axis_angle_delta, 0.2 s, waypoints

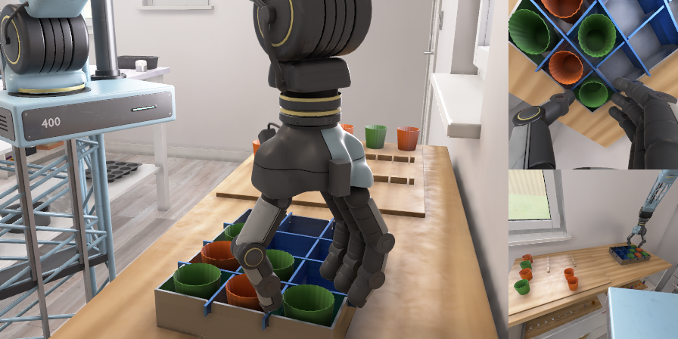R 803 -71 77, 1 2 -100, 39 92 2, 65, tips 0 -45 176, 30 43 178, 0 44 179, -30 42 178. Camera 1111 -466 356, -67 68 -29, 71 70 0

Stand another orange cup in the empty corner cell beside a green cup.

position: -0.7 0.9 2.7; gripper: 6.5; thumb: 0.0 0.0 0.0; index: 0.0 0.0 0.0; middle: 0.0 0.0 0.0; ring: 0.0 0.0 0.0
